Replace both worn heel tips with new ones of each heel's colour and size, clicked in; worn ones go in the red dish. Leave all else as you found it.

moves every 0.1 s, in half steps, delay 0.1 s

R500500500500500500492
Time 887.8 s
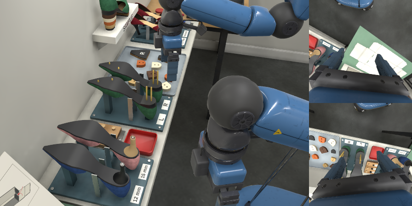C542 R519637443500600500515500401094e597594443 L535628328500600500515500401094e611593334

R492502485501504504500
R480508463500508510479
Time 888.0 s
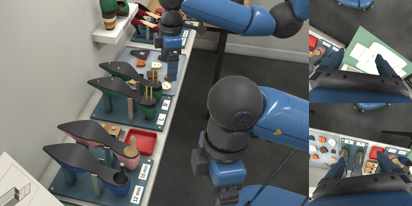C542 R518637441499600500514500401088e597594443 L535628328500600500515500401094e611593334

R470512440500512514500
R461516421501518520486
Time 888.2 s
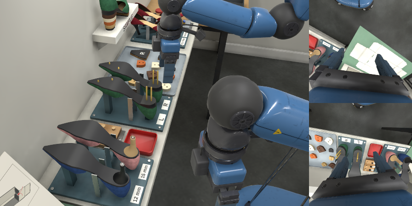C542 R515639435494600500510501400073e597594441 L535628328500600500515500401094e611593334

R455518412502520522500
R455518412502518522487
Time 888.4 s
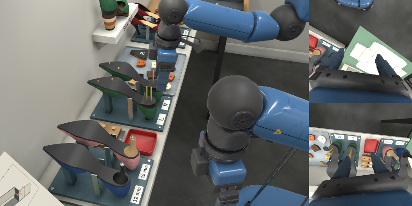C542 R511640428487599502503502400060e597594439 L535628328500600500515500401094e611593334

R453516412500518524500
R451516411500520524487
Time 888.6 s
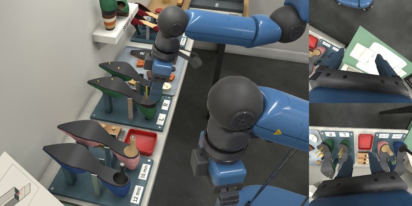C542 R506642418479598503496503400047e596593436 L535628328500600500515500401094e611593334

R453516412500520524500
R456516414500520524495
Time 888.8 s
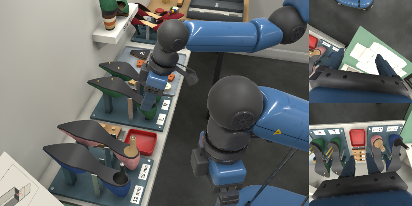C542 R501644408471595506488502401034e594592432 L535628328500600500515500401094e611593334

R462518425501516520500
R471520444500510514500
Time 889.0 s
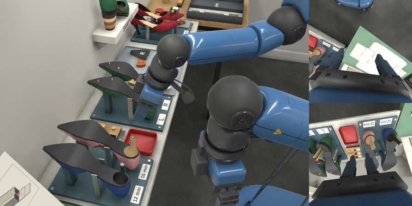C542 R496646399463593508481501402029e592590427 L535628328500600500515500401094e611593334

R480522461499506508500
R486524474
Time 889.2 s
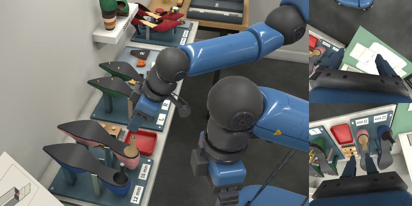C542 R493649392459591510477500403029e588587422 L535628328500600500515500401094e611593334

R492518485
R497508496
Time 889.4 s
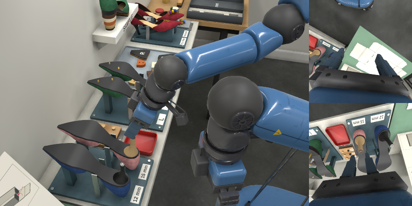C542 R492652390459591510477500403029e586585421 L535628328500600500515500401094e611593334

hold
hold
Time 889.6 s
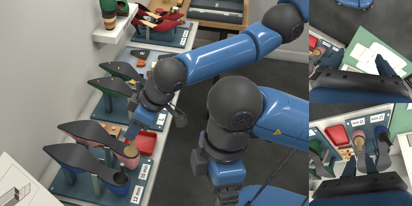C542 R492652390459591510477500403029e586585420 L535628328500600500515500401094e611593334

R500500500
R500508500
R498516500
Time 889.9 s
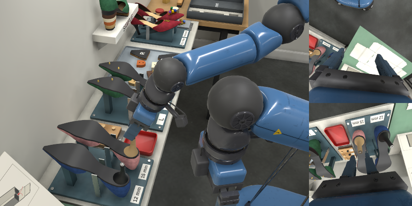C542 R492652390459591510477500403029e586585421 L535628328500600500515500401094e611593334

R498520498
R498518498
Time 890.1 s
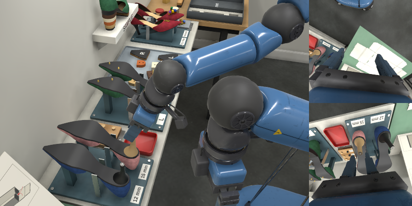C542 R492654390459591510477500403029e585585420 L535628328500600500515500401094e611593334

R502512500
hold
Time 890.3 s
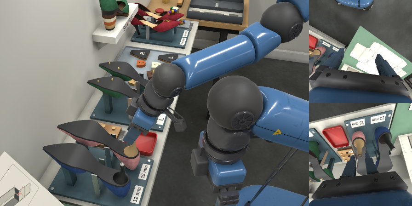C542 R491656390459591510477500403029e585584420 L535628328500600500515500401094e611593334

hold
R500500500500500500471
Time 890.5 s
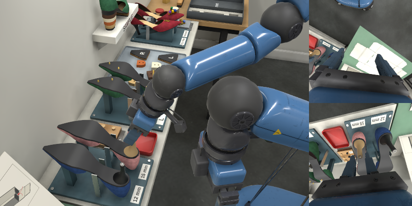C542 R492656390459591510477500403029e585584420 L535628328500600500515500401094e611593334

R500500500
hold
hold
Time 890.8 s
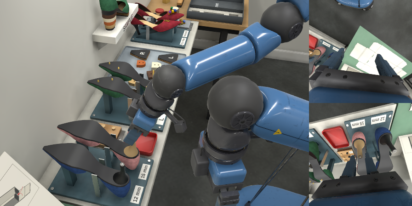C542 R492656390459591510477500403029e585584420 L535628328500600500515500401094e611593334

hold
hold
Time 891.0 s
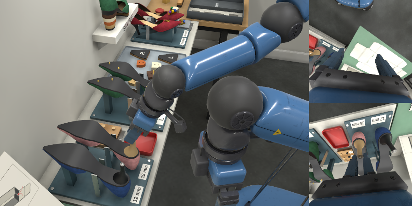C542 R492656390459591510477500403014e585584420 L535628328500600500515500401094e611593334

hold
hold
hold
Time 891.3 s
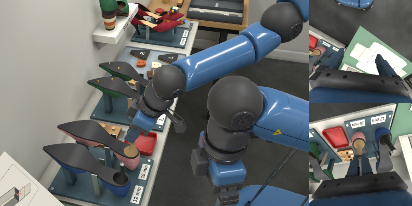C542 R492656390459591510477500403013e585584420 L535628328500600500515500401094e611593334

hold
R500490500
R500480500
R500466500
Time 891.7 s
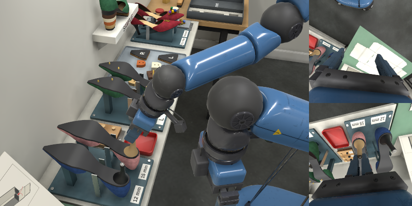C542 R492656390459591510477500403013e585585420 L535628328500600500515500401094e611593334

R500450502
R502430512
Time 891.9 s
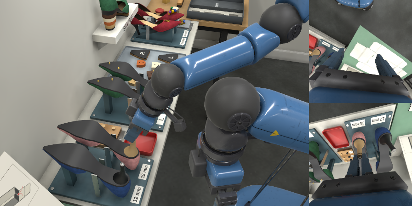C542 R491653390460591510477500403013e586585420 L534628328500600500515500401094e611593334

R508430527
R508434551
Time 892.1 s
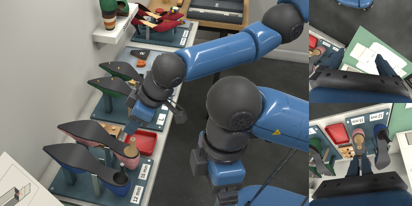C542 R492647391459591510477500403013e587586421 L535628328500600500515500401094e611593334

R507442572
R509444584
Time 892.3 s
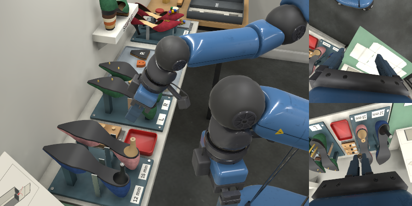C542 R493639396458590510477500403013e589588424 L536627328500600500515500401094e611593334

R511446581
R510456565
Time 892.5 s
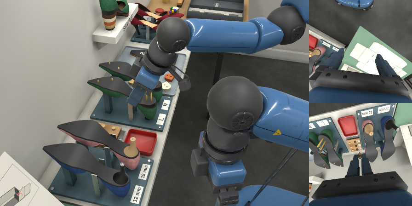C542 R494633405459591509477500403013e592590428 L535628328500600500515500401094e611593334

R509468545
R504482524
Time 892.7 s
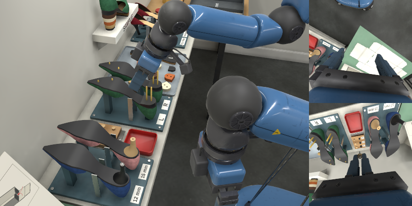C542 R495628413459591509477500403013e593591431 L535628328500600500515500401094e611593334

hold
hold
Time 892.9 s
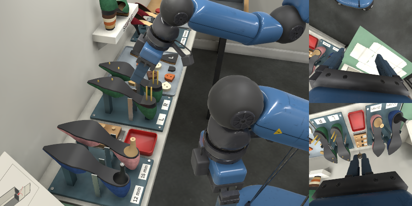C542 R495625416459591510477500403013e594592432 L535628328500600500515500401094e611593334

hold
hold
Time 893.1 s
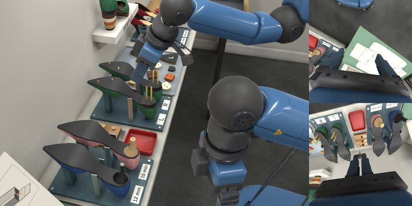C542 R495625416459591510477500403013e593592432 L535628328500600500515500401094e611593334

R502506500 L502504500
R502516500e500516500 L502514500e500516500
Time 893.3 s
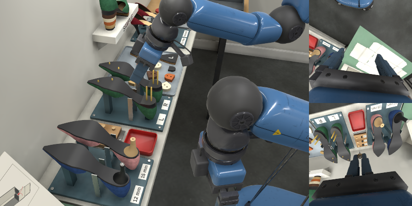C542 R495625416459591510477500403013e593592432 L535628328500600500515500401094e611593334

R500526500e500530500 L500526500e498530500
R498534500e500538500 L498534500e498538500
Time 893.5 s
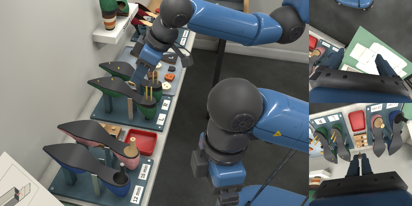C542 R495627416459591510477500403013e594593432 L535629328500600500515500401094e611594334

R498542500e500540500 L498542500e500540500
R500550500e502542502 L500550500e502542500
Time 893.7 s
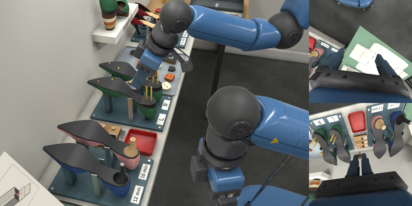C542 R495631416459591510477500403013e594597432 L535633328500600500515500401094e611598334

R500548500e502542502 L500548500e502542500
R502544500e502542500 L500544500e502542500
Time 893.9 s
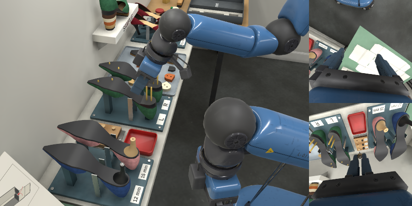C542 R495637416459591510477500403013e594602432 L535639328500600500515500401094e611603334

R502542500e502542500 L502542500e500542500
R500540500e500540500 L502540500e500540500
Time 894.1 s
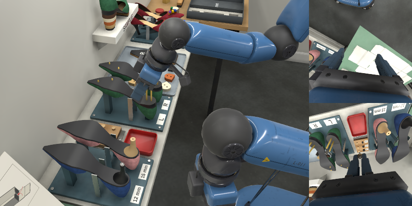C542 R495643416459591510477500403013e594609433 L535645328500600500515500401094e612610334

R500536500e500538500 L500536500e500540500
R500538500e500540500 L498538500e500540500
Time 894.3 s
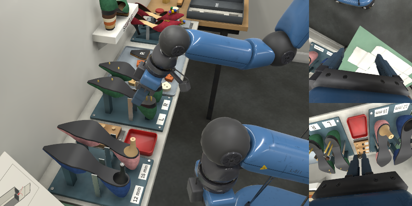C542 R495648416459591510477500403013e594613433 L535650328500600500515500401094e612615334

R500540500e500540500 L500540500e500540500
R500538500e500540500 L500538500e500540500
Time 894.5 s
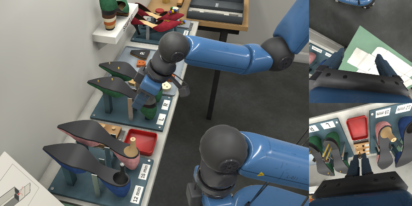C542 R495652416459591510477500403013e594618433 L535654328500600500515500401094e612619334

R500538500e500540500 L500538500e500540500
R500540500e500540500 L500540500e500540500
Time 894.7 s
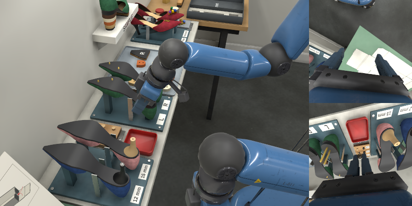C542 R495656416459591510477500403013e594620433 L535658328500600500515500401094e612622334

R500540500e500540500 L500540500e500540500
R500538500e500540500 L500538500e500540500
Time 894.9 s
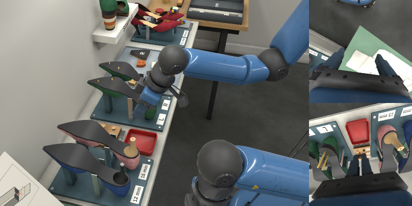C542 R495661416459591510477500403013e594627433 L535663328500600500515500401094e612628334

R500538500e500540500 L500540500e500540500
R500538500e500540500 L500540500e500540500
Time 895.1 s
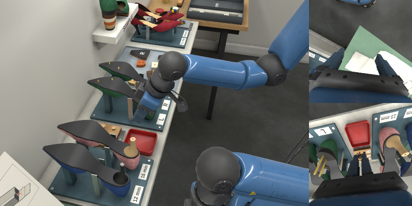C542 R495666416459591510477500403013e594632432 L535668328500600500515500401094e612633334

R500538500e500540500 L500538500e500540500
R500538500e500540500 L500536500e500540500
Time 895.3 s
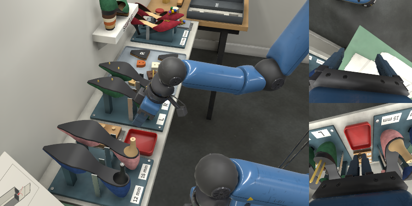C542 R495670416459591510477500403013e594636432 L535672328500600500515500401094e612637334

R500536500e500540500 L500536500e500540500
R500530500e498540500 L500530500e498538500
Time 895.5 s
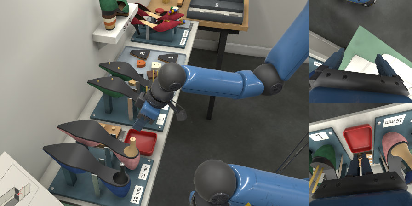C542 R495674416459591510477500403013e594641432 L535677328500600500515500401094e611642334

R500518500e498528500 L500518500e498528500
R500508500e500512500 L500508500e500512500
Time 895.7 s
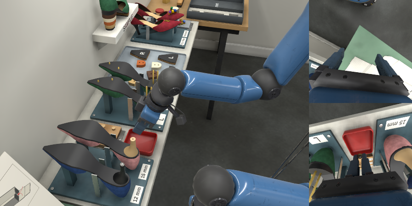C542 R495677416459591510477500403013e594643432 L535679328500600500515500401094e611644334

hold
hold
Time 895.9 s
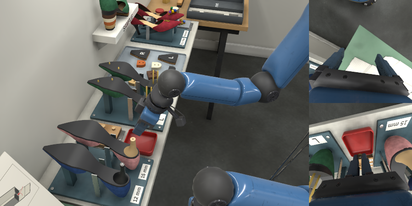C542 R495678416459591510477500403013e593644432 L535680328500600500515500401094e611646334

R502522502
R502542502
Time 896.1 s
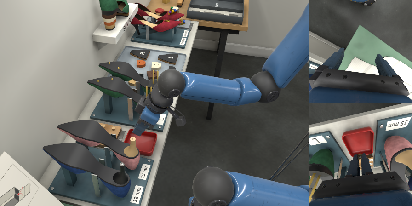C542 R495678416459591510477500403013e594644433 L535680328500600500515500401094e611645334

R500546500
R500540500500500500516
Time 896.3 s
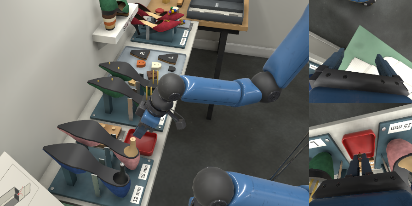C542 R495682416459591510477500403013e594645433 L535680328500600500515500401094e611645334

R500522500
R500506500
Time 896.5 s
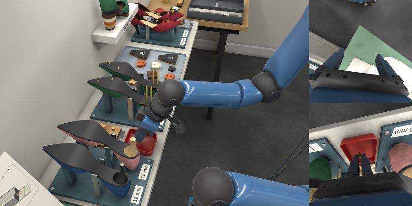C542 R495688416459591510477500403013e595645433 L535680328500600500515500401094e611645334

hold
hold
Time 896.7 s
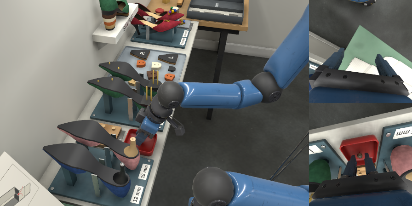C542 R495688416459591510477500403029e595645433 L535680328500600500515500401094e611645334

hold
hold
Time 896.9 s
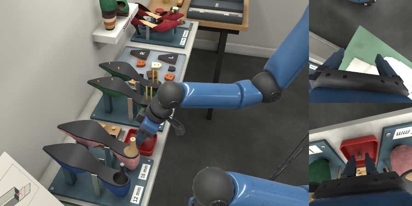C542 R495688416459591510477500403029e595645433 L535680328500600500515500401094e611645334

R498474500
R492452503500502500500
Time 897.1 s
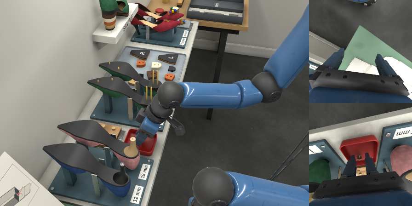C542 R495687416459591510477500403029e595645433 L535680328500600500515500401094e611645334

R470456513500514500500
R447472525500524500500
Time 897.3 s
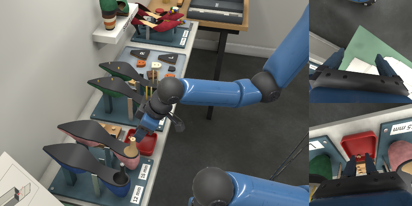C542 R494682416459591510476500403029e594644433 L535680328500600500515500401094e611645334

R430484532500530500500 L500500500
R425494534500534500500
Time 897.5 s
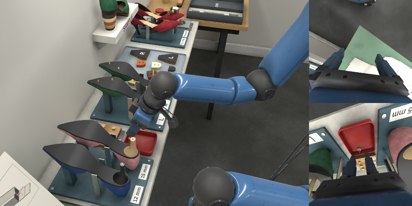C542 R489679419460591514468500405029e588641432 L535680328500600500515500401094e611645334

R423496537500534500500
R426498534500532502500
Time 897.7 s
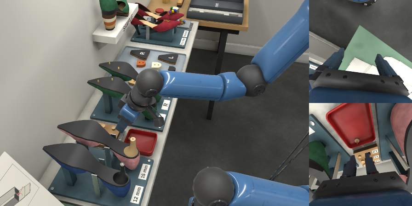C542 R478678424463591520453500412029e575632430 L535680328500600500515500401094e611645334

R440502528500526502500
R457510521500518500500
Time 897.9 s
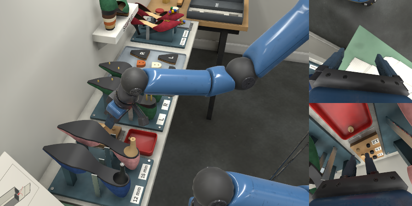C542 R470678428466591524442500418029e567625430 L535680328500600500515500401094e611645334

R470518515
R478520512
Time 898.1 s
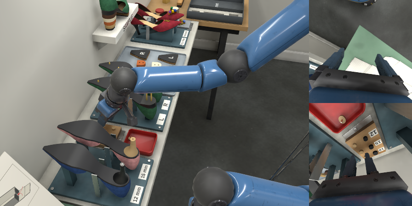C542 R466680430467591526438500422029e562620430 L535680328500600500515500401094e611645334

R489514508
hold
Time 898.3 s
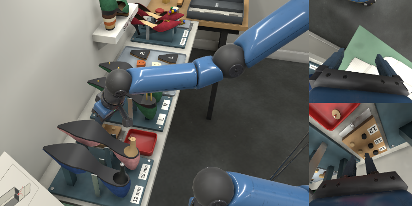C542 R464682431467591526438500422029e561619430 L535680328500600500515500401094e611645334

hold
R500498498
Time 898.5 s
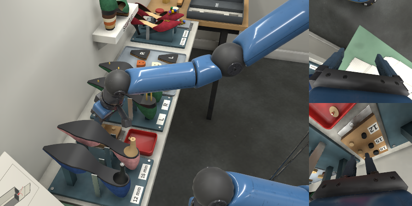C542 R464682431467591526438500422029e561618430 L535680328500600500515500401094e611645334

hold
hold
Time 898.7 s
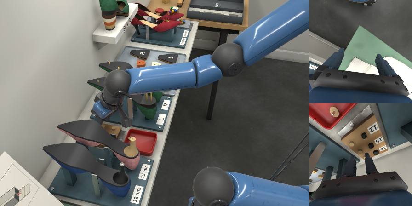C542 R464682431467591526438500421029e561618430 L535680328500600500515500401094e611645334

R500510500
R498518500
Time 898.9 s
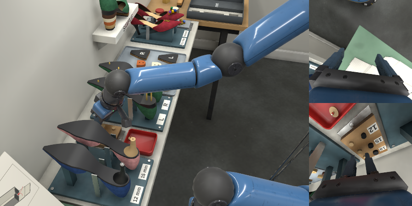C542 R463682431467591526438500421029e561618430 L535680328500600500515500401094e611645334

R498520500
R500518500
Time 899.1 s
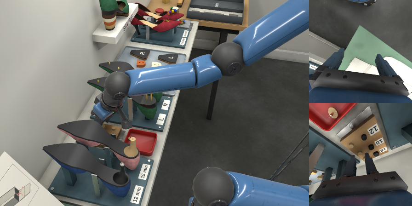C542 R463684431467591526438500421029e560617430 L535680328500600500515500401094e611645334

R500510500
hold
